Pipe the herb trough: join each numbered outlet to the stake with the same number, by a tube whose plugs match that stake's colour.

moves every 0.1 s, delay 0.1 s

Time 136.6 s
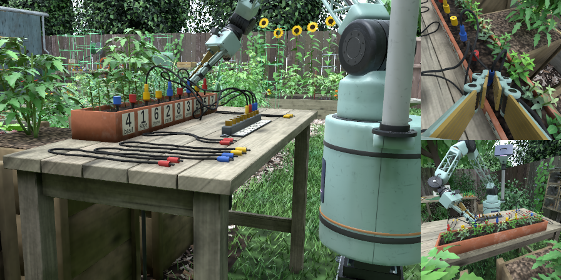C510 R482512691441570460444499583011e562372644

hold
R499507499501500498500
R499503500500500499500
R500501500
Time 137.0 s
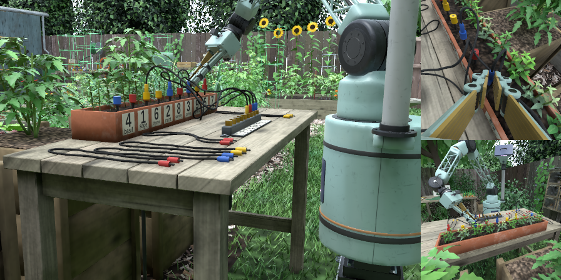C510 R482512691441570461444499583011e562371644

R500499500
hold
hold
R500499500499500501516
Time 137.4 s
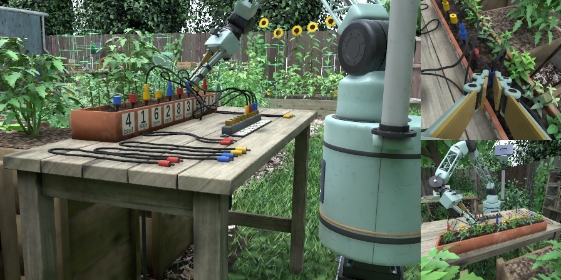C510 R482512691442571461444500583011e562371643

hold
hold
R500500500
hold
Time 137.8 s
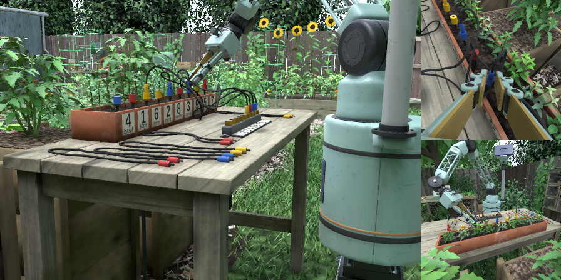C510 R482512691441571460444500583027e562371644

hold
R502498501
R506493504
R512485508
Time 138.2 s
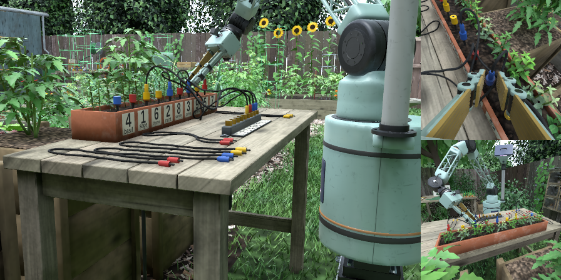C510 R482511691441570460444500583027e563371644

R518478512
R521474513502502500500
R522473511504506500500
R522475506507510500530
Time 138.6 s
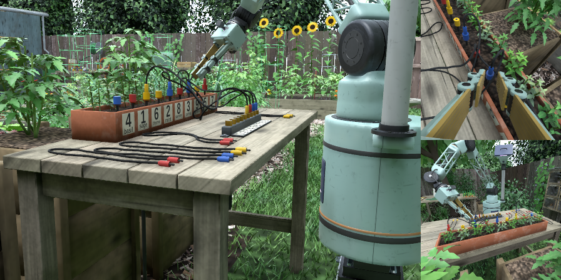C510 R489503696441571462445499584027e568367642

R524479505510514499500
R526485502511515499500
R527491500512515498500
R529498499512515496500
